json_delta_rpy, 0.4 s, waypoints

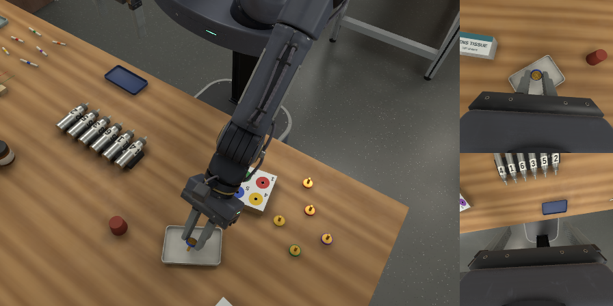R 444 35 252, 0 0 -100, 0 -100 0, 110. L 666 422 45, 64 0 -77, 0 -100 0, 24. Camera 838 639 745, -45 -34 -83, -62 79 1

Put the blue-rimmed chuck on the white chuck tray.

{"right": {"position": {"x": -0.5, "y": -0.6, "z": -0.7}, "rotation": {"roll": 0.1, "pitch": 0.0, "yaw": 0.0}}, "left": {"position": {"x": -1.6, "y": 0.2, "z": -11.0}, "rotation": {"roll": -0.1, "pitch": 0.0, "yaw": 0.0}, "grip": 0.18}}
